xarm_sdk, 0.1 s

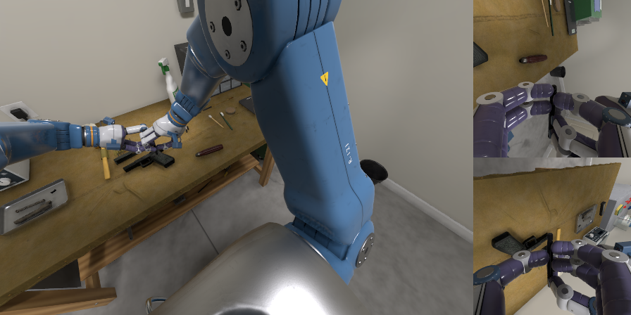R 590 -47 215, 32 63 -71, -3 76 65, 2, tips 0 -12 130, 12 7 131, -12 6 131. L 627 -61 220, -6 -85 -53, -27 -50 82, 0, tips 0 10 130, 12 -7 131, -12 -8 131. Camera 139 -47 620, 48 -39 -79, -61 -79 1
right.set_servo_cartesian([589.9, -47.0, 214.9, 137.3, 14.9, 168.8])
right.set_gripper_position(12)
right.move_thumb(0.0, -12.1, 129.7)
right.move_index(11.5, 7.2, 130.8)
right.move_middle(-11.5, 6.4, 130.6)
left.set_servo_cartesian([626.8, -61.0, 219.8, 122.7, -11.4, -11.1])
left.set_gripper_position(1)
left.move_thumb(0.0, 10.0, 129.6)
left.move_index(11.5, -6.7, 130.6)
left.move_middle(-11.5, -7.7, 130.5)

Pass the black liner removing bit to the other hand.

right.set_servo_cartesian([590.2, -46.4, 214.7, 137.3, 14.9, 168.8])
right.set_gripper_position(0)
right.move_thumb(0.0, -14.1, 134.7)
right.move_index(11.5, 10.2, 133.8)
right.move_middle(-11.5, 7.4, 134.6)
left.set_servo_cartesian([627.0, -61.4, 219.6, 122.7, -11.3, -11.0])
left.set_gripper_position(0)
left.move_thumb(0.0, -5.0, 117.6)
left.move_index(11.5, 5.4, 123.1)
left.move_middle(-11.5, 5.3, 123.3)
